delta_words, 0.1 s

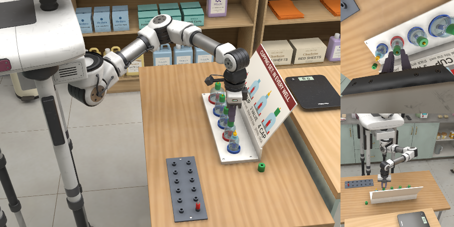R 200 877 1116, 0 100 -1, 6 1 100, 19. Base. Camera 991, -1 61 79, 100 2 0

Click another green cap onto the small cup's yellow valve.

R right 0 tipaway 0 close 9
